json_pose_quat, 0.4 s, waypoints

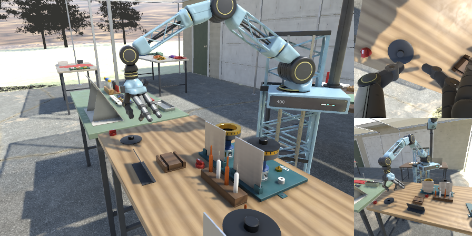R 504 -692 1002, 0 3 -100, 30 95 3, 41, tips 0 -33 175, 30 123 158, 0 31 178, -30 124 157. Base. Camera 1430 -121 1362, -88 -34 -33, -36 93 -3
{"arm": {"position": [0.504, -0.692, 1.002], "rotation": [0.002, -0.153, -0.988, -0.016], "gripper": 0.041, "thumb": [0.000, -0.033, 0.175], "index": [0.030, 0.123, 0.158], "middle": [0.000, 0.031, 0.178], "ring": [-0.030, 0.124, 0.157]}, "base": [0.000, 0.000, 0.000]}

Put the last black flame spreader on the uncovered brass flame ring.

{"arm": {"position": [0.492, -0.738, 0.927], "rotation": [-0.002, -0.154, -0.988, -0.013], "index": [0.030, 0.125, 0.157], "ring": [-0.030, 0.125, 0.157]}}
